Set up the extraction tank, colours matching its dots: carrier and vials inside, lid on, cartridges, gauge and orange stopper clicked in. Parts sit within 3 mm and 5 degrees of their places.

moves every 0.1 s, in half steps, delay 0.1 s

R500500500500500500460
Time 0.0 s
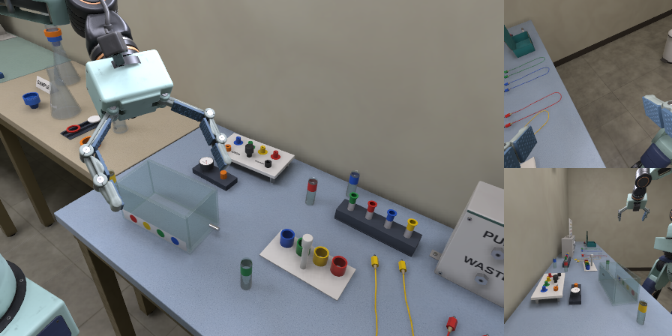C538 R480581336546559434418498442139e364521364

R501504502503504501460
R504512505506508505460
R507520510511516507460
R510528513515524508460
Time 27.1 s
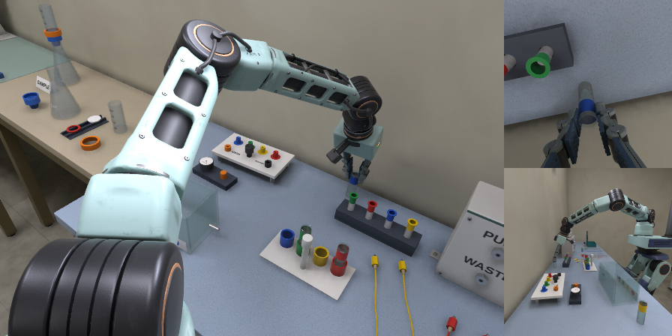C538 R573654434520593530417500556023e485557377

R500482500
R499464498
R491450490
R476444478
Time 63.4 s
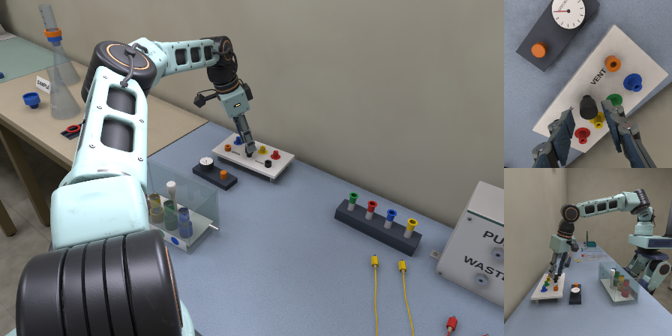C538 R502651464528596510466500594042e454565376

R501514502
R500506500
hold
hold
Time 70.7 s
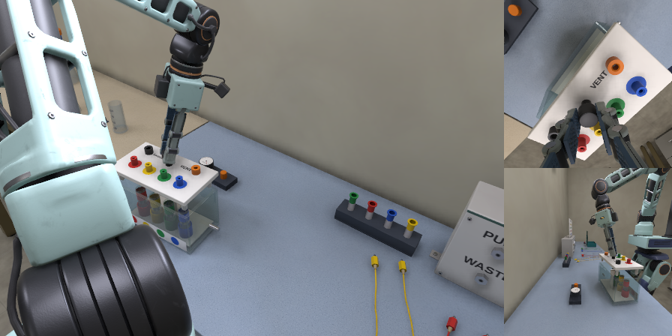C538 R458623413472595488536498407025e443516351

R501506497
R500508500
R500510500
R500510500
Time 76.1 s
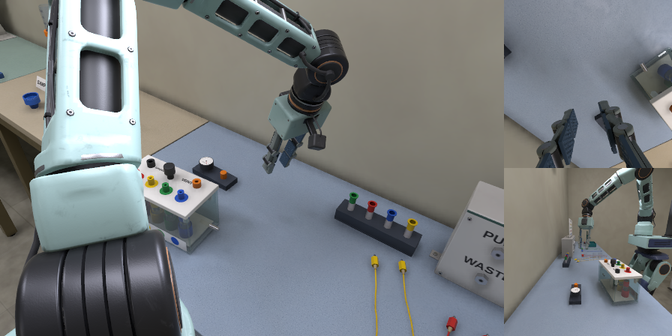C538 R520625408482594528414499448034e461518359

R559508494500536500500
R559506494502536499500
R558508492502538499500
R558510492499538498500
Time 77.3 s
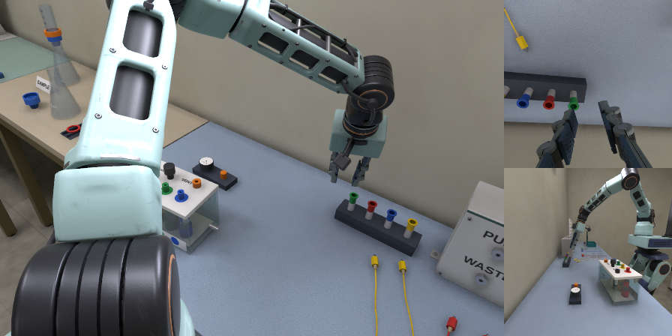C538 R558632405510594534404500528034e473529367

R555520495502536499500
R553524496499536498500
R549528497499536498500
R539530498501532497500
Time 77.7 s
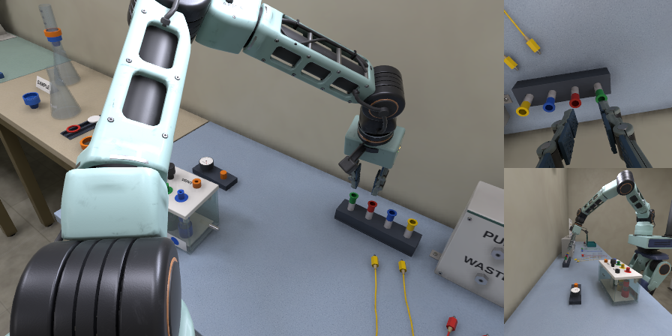C538 R570637404519594530415500553034e477535371

R525532500502524499500
R513528500500514500500
R503516501
hold
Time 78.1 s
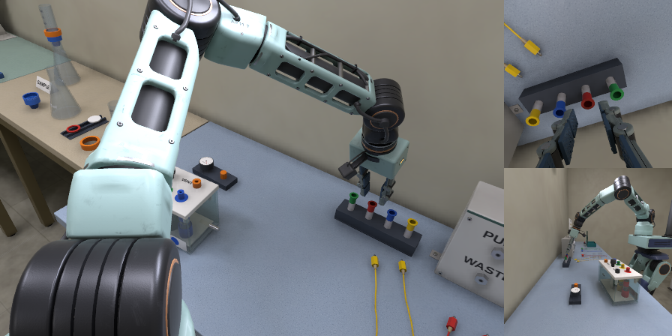C538 R575643404523594527424500565034e479542373

hold
R500500500
R501506502
R503518503
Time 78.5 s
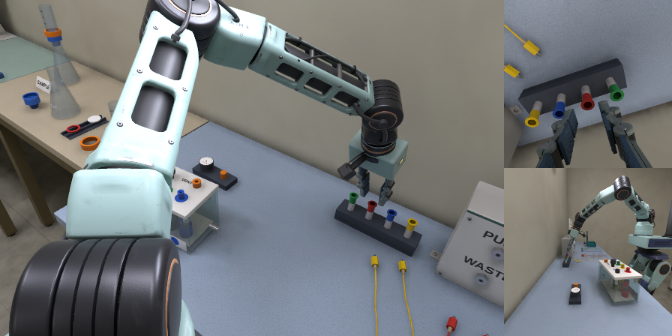C538 R575643404523593527424500565034e479542373

R504532505
R507540508
R507540508502502499500
R506534506
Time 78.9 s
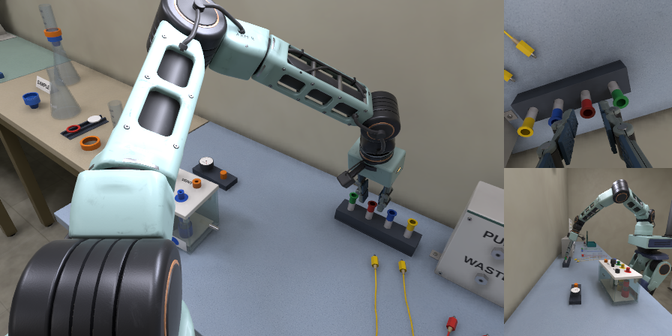C538 R576651405523593527424500565034e481546374

R503522503499500498500
R501510502
hold
hold
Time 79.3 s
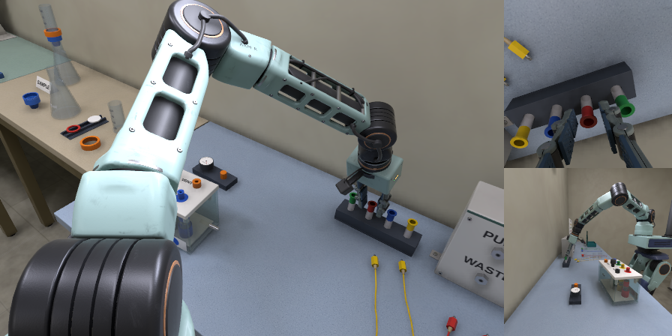C538 R576655406524593527425500566034e482550375

R500500500500500500466
hold
hold
hold
hold
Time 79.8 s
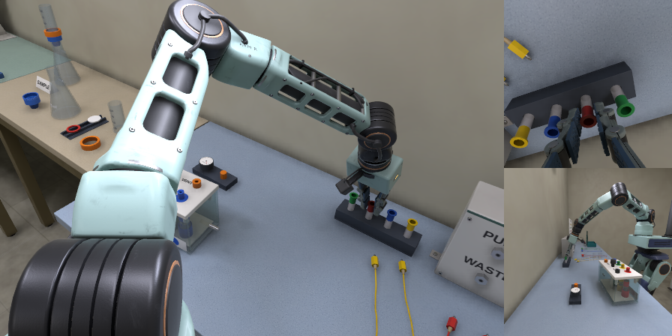C538 R576655406524593527425500566021e482550375

hold
hold
Re509486495
Re518470490
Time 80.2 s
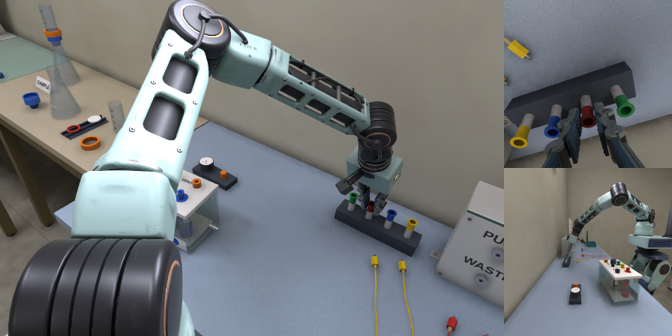C538 R576655406524593527425500566020e482550375

Re521466487
R500488500
R500472500e492486496
R500460500e491486497
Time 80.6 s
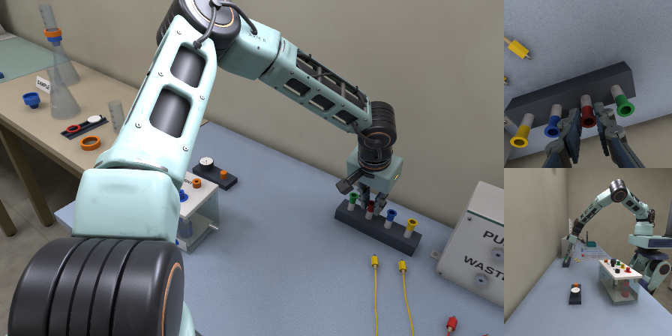C538 R576654406524593527425500566020e485544373

R500454500500498500500e489478493
R492444500500494500500
R481430500500490500500
R459424502500484500500
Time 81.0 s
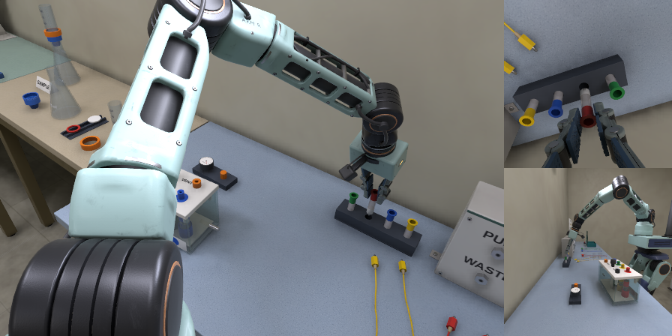C538 R576644406524593527423500564020e482539372

R434428504500480500500
R415440503498480501500
R405452505499480503500
R401462506499480503500
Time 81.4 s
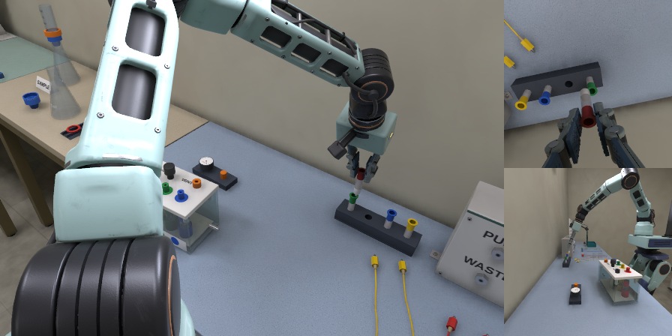C538 R563628406520593531416501554020e471526366

R397470505500480500500
R395476506500478500500e443450451
R394480504498478501500e448452447
R397482505499480503500
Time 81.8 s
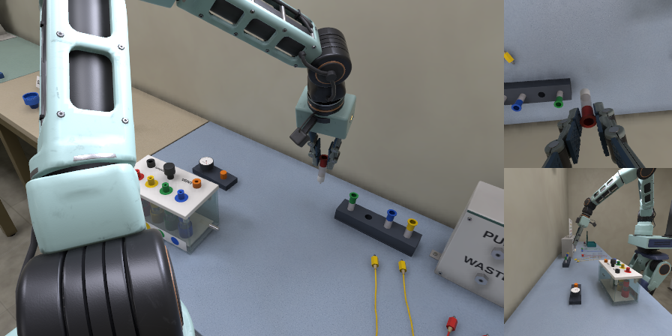C538 R541621407515593534408501540020e457515356

R393484506499480503500
R393484506498480501500
R395484506500480500500
R392484504501478502500
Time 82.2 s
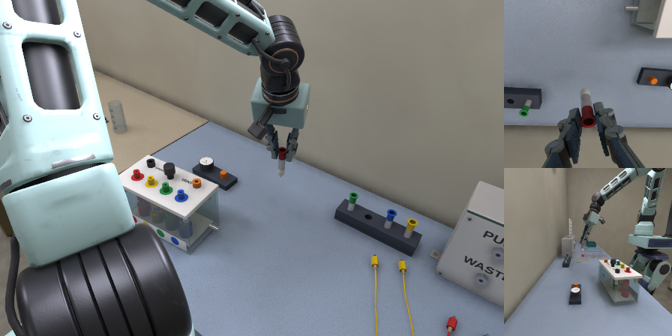C538 R518617408510593535403501526020e445508345

R395484506501480502500
R395484506499480503500
R395484506498478501500
R397482505500480500500
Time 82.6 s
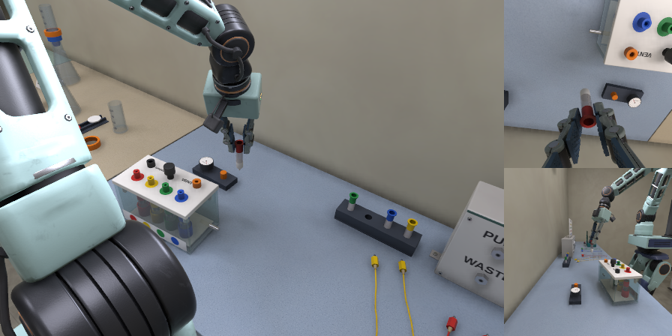C538 R495614409504593536401500511020e436504333

R395484506501480502500
R395486506501480502500
R393486506501478502500
R390488505500478500500e467506462
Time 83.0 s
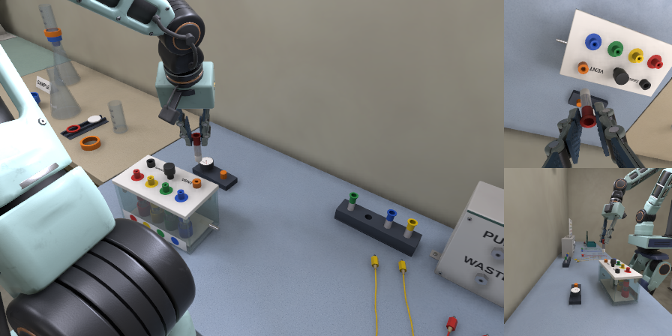C538 R472610410499593536400500496020e429502322

R390492505498480501500
R395502506500480500500
R403512505501480502500
R426524504501484502500
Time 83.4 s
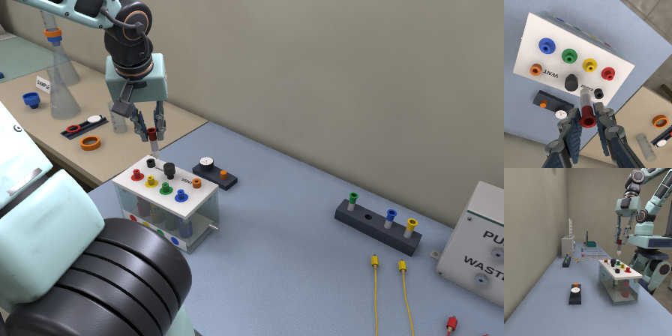C538 R449609411494593535402501480020e422504314

R461536502501490502500
R486530502
R498512501
hold
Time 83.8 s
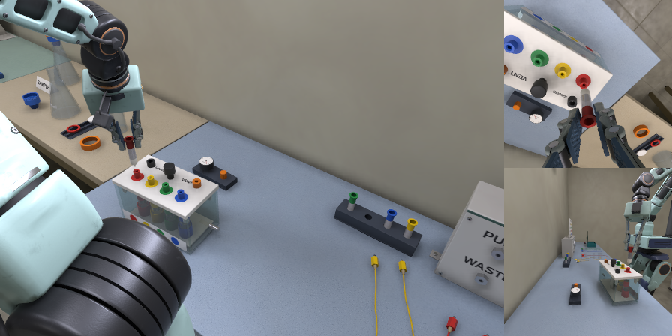C538 R438615412490593535404500472020e420506315

R502500499
hold
R500502500
R501504502
R501508502
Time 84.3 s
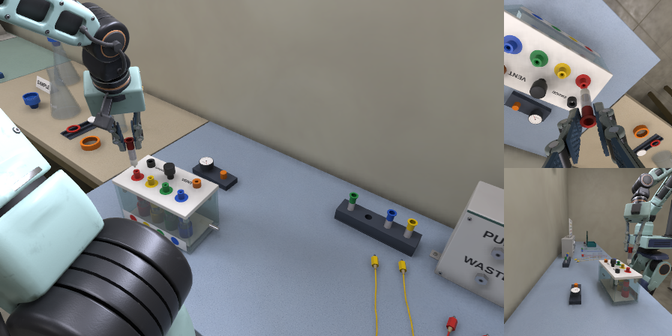C538 R438615412490593535404500472020e420506316

R501510502
R500512500
R500514500
R500514500
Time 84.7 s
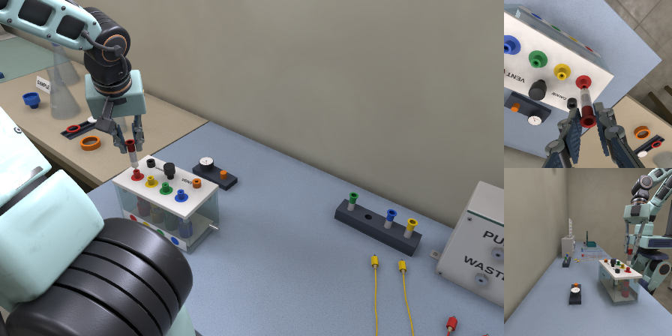C538 R438617412490593535404500472020e419507317

R500512500
R501512497
R501514497
R501518497
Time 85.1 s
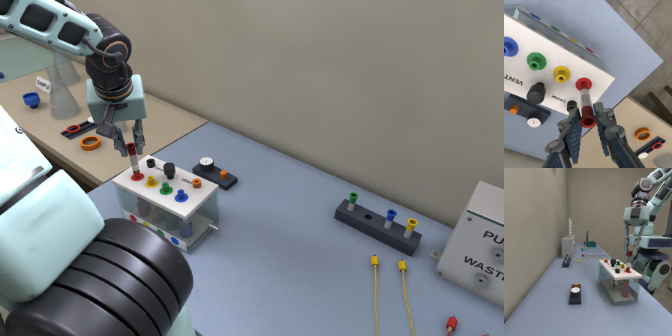C538 R438619412490593535404500472020e419507318

R501520497
R501522497
R501520496
R501522496
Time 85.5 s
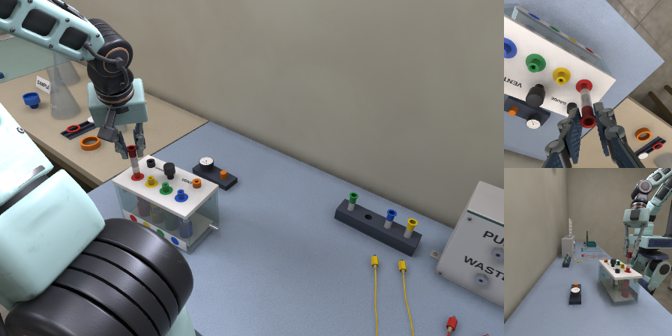C538 R438621412489593536404499473020e420507319

hold
hold
R499516498
R500510500
R498504501
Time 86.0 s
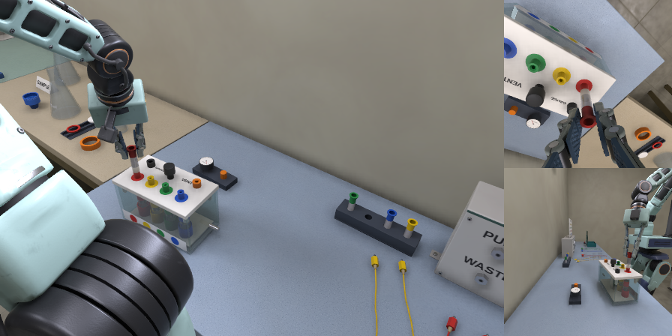C538 R438621412489593536404499473020e420507318

R499498503
hold
hold
hold
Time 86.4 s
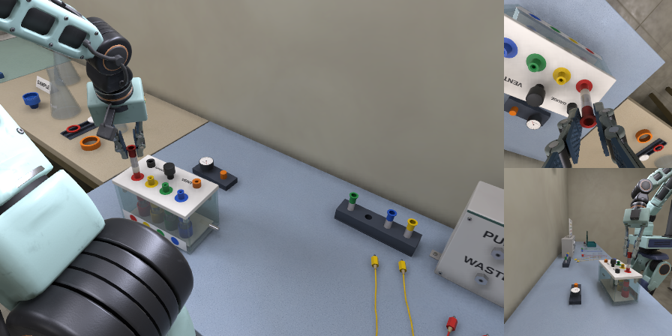C538 R438621412490593534404500472020e419508318

R500500500500500500510
R500500500500500500508
hold
hold
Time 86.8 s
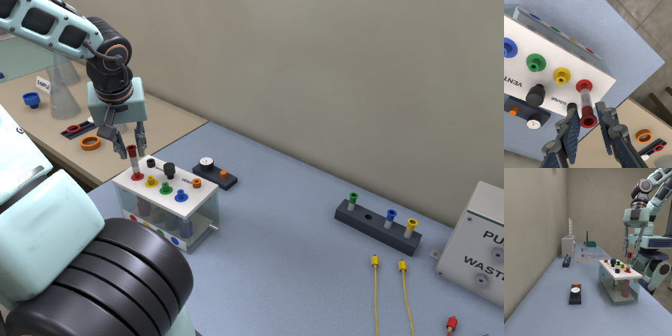C538 R438621412490593535404500472029e419508319

R499496498
R503480495503500501500
R509462489503502503500
R529450485503506501500
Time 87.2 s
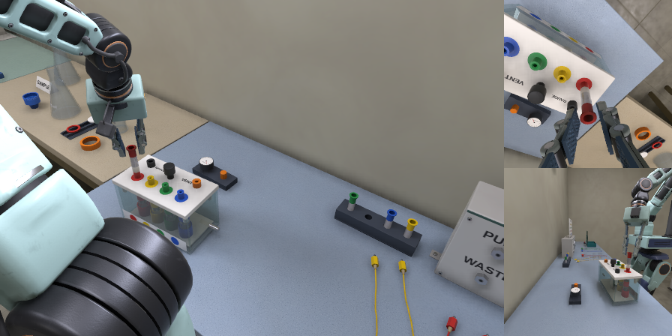C538 R439618411489593536404499473028e420507317

R553448483500512500506
R581468485497518499500
R601492487497522499500
R610508489497522499500
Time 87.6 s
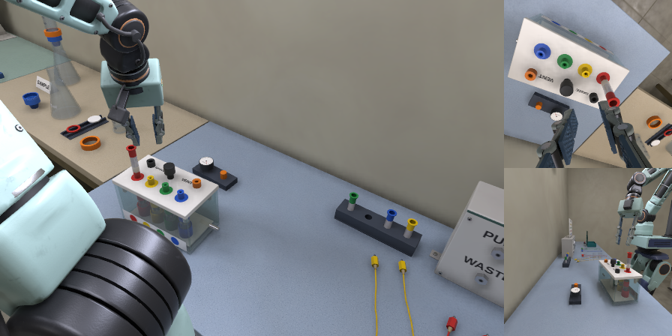C538 R452609408493593537402499483034e424501312

R607512487498522501500
R607516487498522501500e520506544
R608518489497522499500e519510548
R608522491497522497500
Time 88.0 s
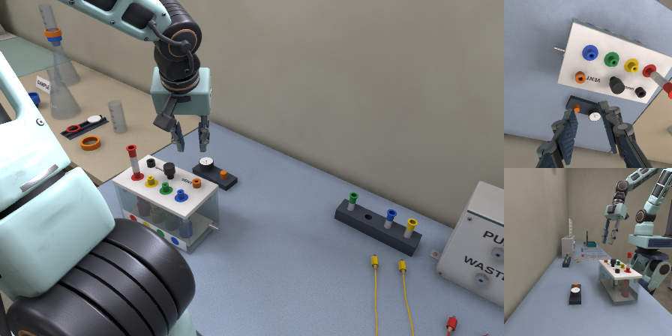C538 R476612406498593536400498499034e430500320

R608522491497522499500
R608522489497524499500
R608520489497524499500
R606520490497522499500
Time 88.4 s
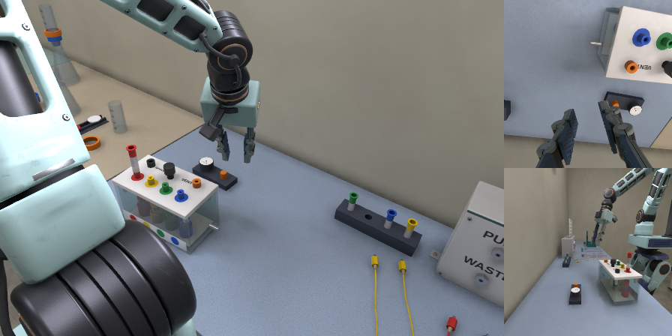C538 R499616404505594534401499516034e437503332

R606520492499522498500
R606520490498522501500
R606520490498522501500
R608520489497522499500
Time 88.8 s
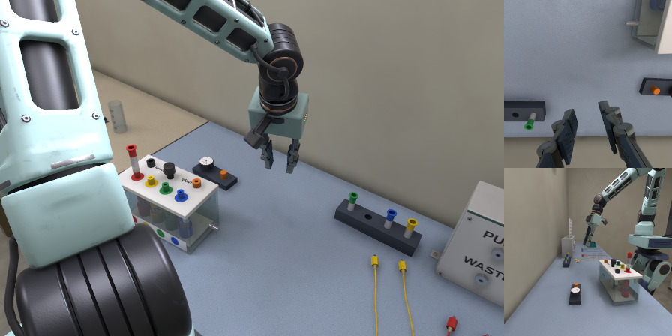C538 R522621402509595531405499532034e447508345

R608520489499522498500
R608520491500522500500
R606520492500522500500
R606522492497522499500
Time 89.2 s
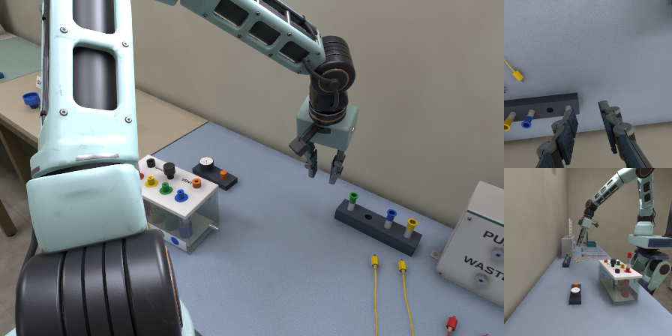C538 R546626400514595528412499547034e460515357

R606524490497522499500
R604528491500522500500
R605534493500522500500
R599540494499522498500
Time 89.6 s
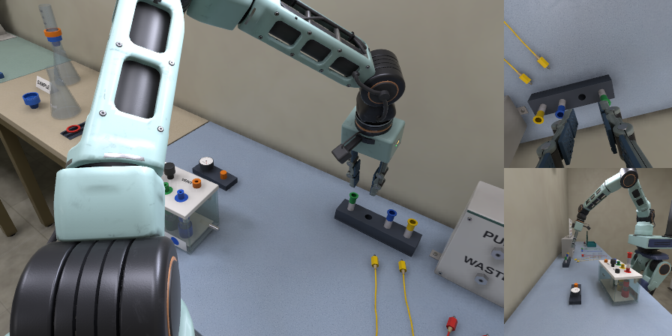C538 R568632398517596524421499561034e476525365

R585546497499520498500
R556546497500514500500
R530540501502508499500
R509522503501504497500
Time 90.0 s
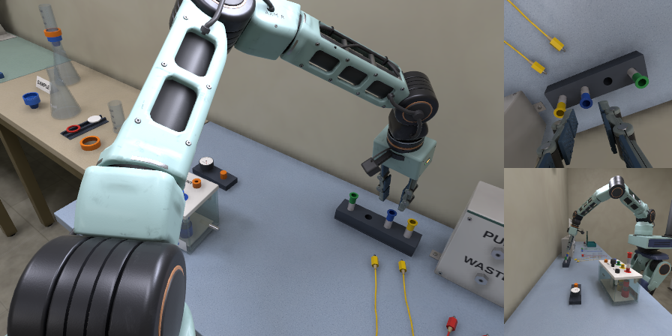C538 R584641397519596520429500570034e490537370

R501508502
hold
hold
R503514501
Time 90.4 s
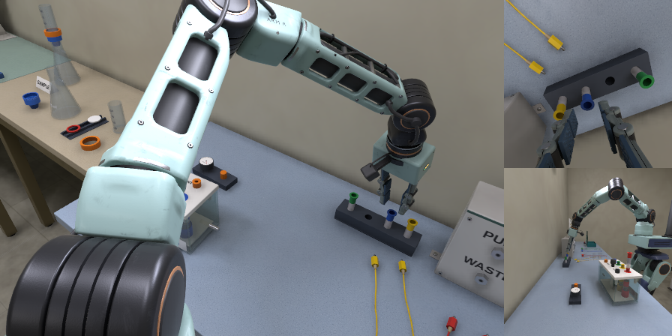C538 R585643397521596520430500571034e491540371

R503530503
R506540505
R504542505
R506536505
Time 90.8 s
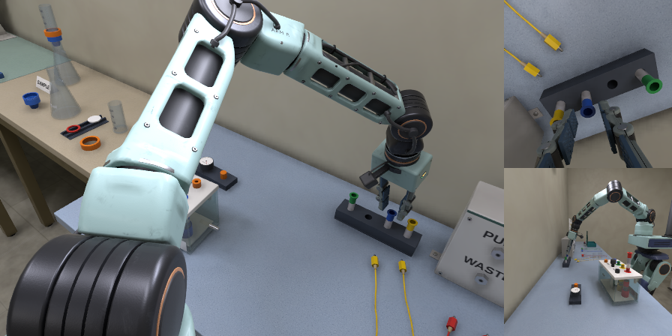C538 R585650398521596520430500571034e493543372

R505526503
R501512502
R498504501
hold
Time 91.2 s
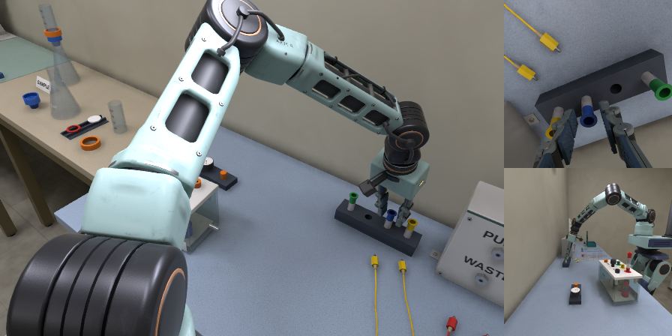C538 R586655399521596520430500571034e495546372

hold
R500500500500500500466
hold
hold
hold
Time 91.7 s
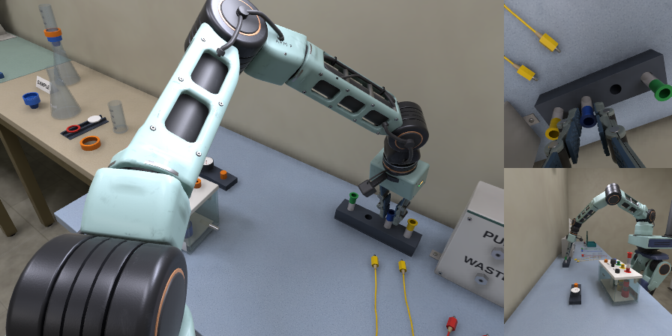C538 R586655399521596521430500571021e494546372

hold
hold
hold
Re494514506
